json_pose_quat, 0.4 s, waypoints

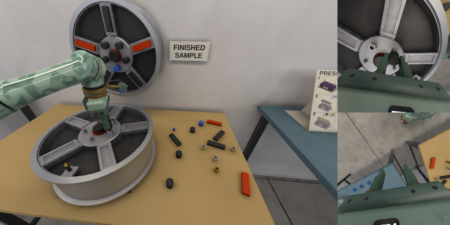R 390 -421 282, 1 0 -100, 0 100 0, 50. L 463 390 216, 0 1 -100, -79 -61 -1, 29. Base. Head 21 34. Camera 194 32 526, 77 30 -56, 37 -93 0
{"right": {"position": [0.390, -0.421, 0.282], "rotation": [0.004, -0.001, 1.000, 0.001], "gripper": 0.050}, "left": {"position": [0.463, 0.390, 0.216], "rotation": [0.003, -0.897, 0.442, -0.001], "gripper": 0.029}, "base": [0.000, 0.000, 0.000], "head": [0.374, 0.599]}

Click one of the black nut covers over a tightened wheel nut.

{"right": {"position": [0.391, -0.421, 0.282]}, "left": {"position": [0.463, 0.389, 0.214], "gripper": 0.019}, "head": [0.375, 0.601]}
